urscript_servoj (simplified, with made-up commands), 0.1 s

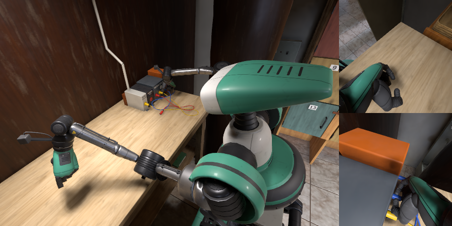R joints 118 46 -113 66 -108 75 -54, 699 -415 39, 40 17 -90, -4 -98 -20, 1, tips 15 36 105, 19 58 108, 6 45 63, -10 43 56, -22 42 51. L joints 81 -7 26 70 -58 -115 123, 636 406 126, 59 17 -79, 76 -44 47, 15, tips 17 -26 107, 17 -68 108, 6 -43 74, -10 -40 66, -21 -39 60. Torso joints 162. Base. Camera 48 479 678, 45 -65 -61, -85 -53 -6
right: servoj([2.0549, 0.8064, -1.9721, 1.1569, -1.8902, 1.3139, -0.9488])
right: rq_move(253)
right: set_thumb([0.015, 0.036, 0.105])
right: set_index([0.019, 0.058, 0.108])
right: set_middle([0.006, 0.045, 0.063])
right: set_ring([-0.010, 0.043, 0.056])
right: set_little([-0.022, 0.042, 0.051])
left: servoj([1.4131, -0.1207, 0.4602, 1.2245, -1.0192, -2.0074, 2.1485])
left: rq_move(216)
left: set_thumb([0.017, -0.026, 0.107])
left: set_index([0.017, -0.068, 0.108])
left: set_middle([0.006, -0.043, 0.074])
left: set_ring([-0.010, -0.040, 0.066])
left: set_little([-0.021, -0.039, 0.060])
set_torso([0.162])
set_base([0.000, 0.000, 0.0000])

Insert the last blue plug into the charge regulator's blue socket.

right: servoj([2.0358, 0.7593, -1.9638, 1.0883, -1.8754, 1.2990, -0.9781])
right: rq_move(254)
right: set_thumb([0.020, 0.059, 0.091])
right: set_index([0.024, 0.034, 0.091])
left: servoj([1.4193, -0.1166, 0.4640, 1.2026, -1.0160, -1.9998, 2.1583])
left: set_ring([-0.010, -0.040, 0.065])
set_base([0.000, 0.000, -0.0007])
